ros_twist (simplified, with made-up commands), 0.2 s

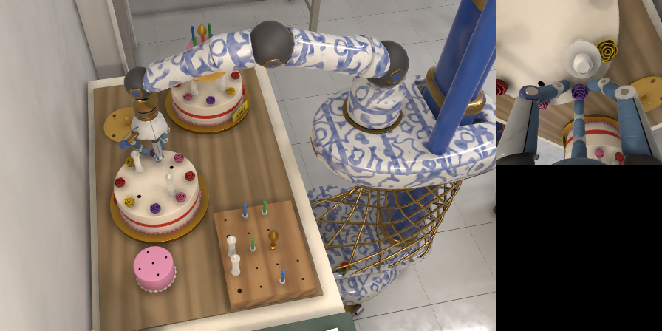R 652 -33 118, 0 0 -100, 25 -97 0, 32, tips 0 -24 146, 21 12 146, -21 12 146. Base. Camera 580 899 1217, -12 -60 -79, -98 19 0

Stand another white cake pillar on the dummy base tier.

twist: {linear: {x: -0.004, y: 0.001, z: 0.024}, angular: {x: 0.00, y: 0.00, z: 0.00}}
gripper: {position: 0.035}
thumb: {thumb_x: 0.000, thumb_y: -0.006, thumb_z: 0.000}
index: {index_x: 0.000, index_y: 0.000, index_z: 0.000}
middle: {middle_x: 0.000, middle_y: 0.000, middle_z: 0.000}
cmd_vel: {linear: {x: 0.000, y: 0.000}, angular: {z: 0.00}}
